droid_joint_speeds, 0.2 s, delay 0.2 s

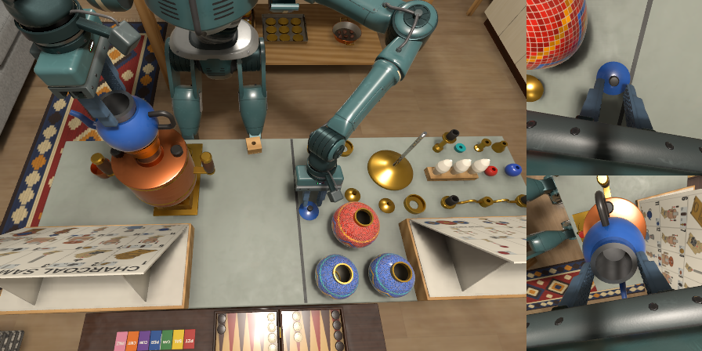R joints 130 22 -108 78 -53 96 143, 470 -95 414, -1 2 -100, 100 0 -1, 59. L joints 89 53 -112 97 -106 57 50, 516 288 64, 26 0 -96, -1 -100 0, 28. Torso joints 357. Base. Camera 777 129 770, -43 4 -90, 3 100 2

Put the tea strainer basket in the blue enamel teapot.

[0.00, 0.00, 0.00, 0.00, 0.00, 0.00, 0.00, 0.56, 0.00, 0.00, 0.00, 0.00, 0.00, 0.00, 0.00, 0.75, 0.000, 0.000, 0.000, 0.00]
